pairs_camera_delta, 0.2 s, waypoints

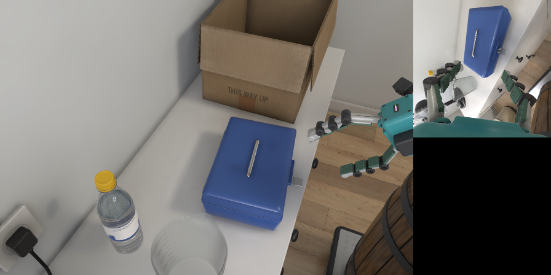R 227 29 605, -66 35 66, 69 63 36, 97. Camera 1436, -1 -69 -72

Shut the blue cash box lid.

position x=+1 y=-5 z=-5 rotation rx=+0.1 ry=-0.3 rz=+0.2 grip=+19
